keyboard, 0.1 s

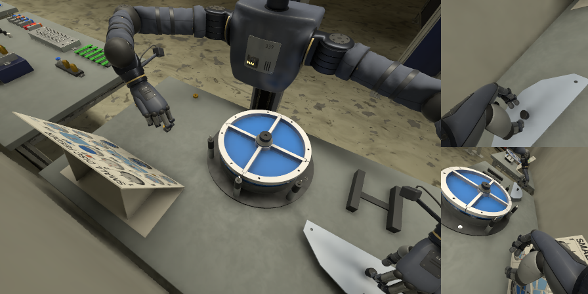R -177 468 449, 0 100 1, 70 1 -72, 29, tips 15 25 124, 24 69 125, 6 69 126, -10 40 66, -21 39 59. L 393 546 49, 0 100 0, 71 0 70, 31, tips 15 -24 124, 23 -70 126, 6 -70 125, -10 -40 66, -21 -39 59. Base. Camera 641, 1 80 60, 100 -1 0

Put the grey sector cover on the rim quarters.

R> x1 L> f7
